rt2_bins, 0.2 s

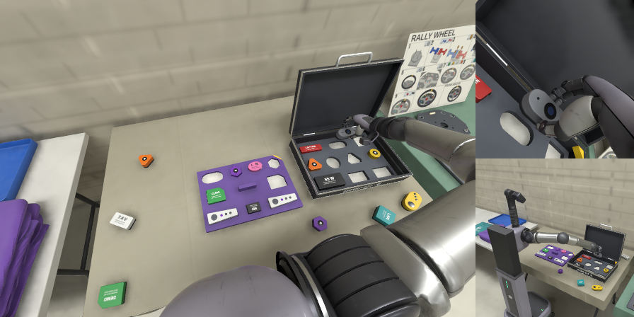R 470 -556 117, 20 0 -98, 98 -5 20, 31, tips 11 18 104, 20 61 105, 5 61 105, -8 36 47. Base. Head -14 57. Camera 119 -21 662, 52 -13 -84, -25 -97 0

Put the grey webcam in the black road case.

0 128 128 127 128 128 128 204 128 128 128 128 128 128 128 128 128 128 128 128 128 128 128 128 128
